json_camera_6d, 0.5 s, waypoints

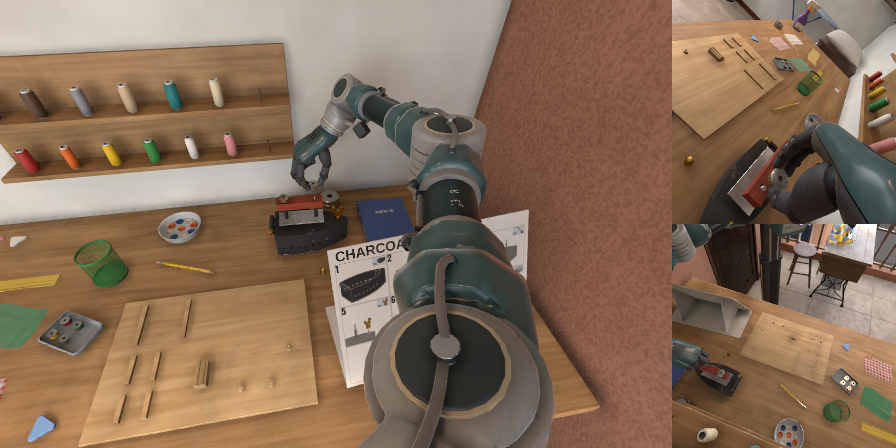R -55 -104 800, 1 71 70, -94 25 -23, 19, tips 16 30 124, 24 64 125, 7 64 125, -10 43 56, -22 42 50. Base. Head -60 45. Camera 704, 0 -71 -71
{"arm": {"position": [-0.055, -0.104, 0.800], "rotation": [0.336, 0.660, -0.672, -0.942, 0.245, -0.230], "gripper": 0.019, "thumb": [0.016, 0.030, 0.124], "index": [0.024, 0.064, 0.125], "middle": [0.007, 0.064, 0.125], "ring": [-0.010, 0.043, 0.056], "little": [-0.022, 0.042, 0.050]}, "base": [0.000, 0.000, 0.000], "head": [-1.039, 0.779]}

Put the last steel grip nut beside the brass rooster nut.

{"arm": {"position": [-0.053, -0.094, 0.814], "rotation": [0.335, 0.661, -0.671, -0.942, 0.245, -0.229], "gripper": 0.004, "thumb": [0.016, 0.039, 0.122], "index": [0.023, 0.060, 0.124], "middle": [0.007, 0.059, 0.123], "ring": [-0.010, 0.042, 0.056], "little": [-0.021, 0.041, 0.051]}, "base": [0.000, 0.000, 0.000], "head": [-1.039, 0.780]}
